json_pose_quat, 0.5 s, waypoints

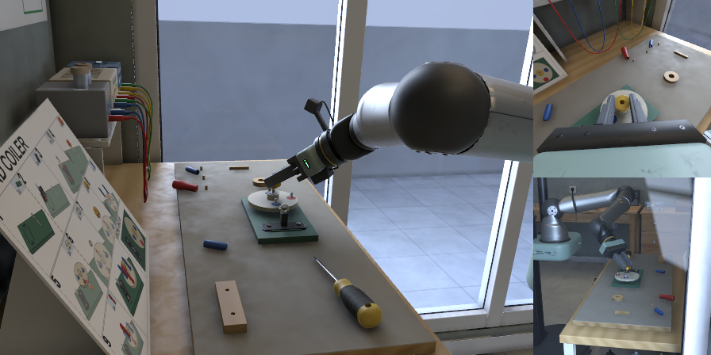R 477 -388 93, 64 -51 -58, -62 -79 1, 25. Base. Camera 702 558 429, -20 -92 -32, -98 20 3
{"arm": {"position": [0.477, -0.388, 0.093], "rotation": [0.152, 0.840, -0.288, 0.435], "gripper": 0.025}, "base": [0.000, 0.000, 0.000]}

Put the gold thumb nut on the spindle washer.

{"arm": {"position": [0.477, -0.388, 0.090], "gripper": 0.000}}
